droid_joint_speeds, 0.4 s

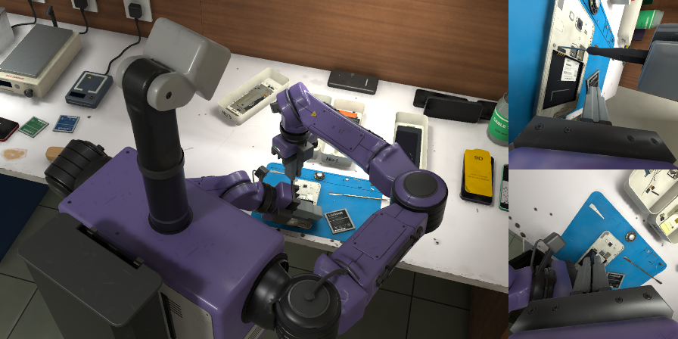R joints 93 14 85 91 60 104 -29, 467 27 99, 0 0 -100, 96 -30 0, 7. L joints 16 30 125 122 1 52 90, 442 -57 34, 57 -67 -47, 23 -42 88, 0. Torso joints 614. Base. Camera -346 -445 1165, 54 39 -75, 58 -81 0

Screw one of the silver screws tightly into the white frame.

[0.18, -0.02, -0.20, -0.01, 0.27, -0.22, -2.09, 1.00, 0.00, 0.00, 0.00, 0.00, 0.00, 0.00, 0.00, 1.00, 0.000, 0.000, 0.000, 0.000]
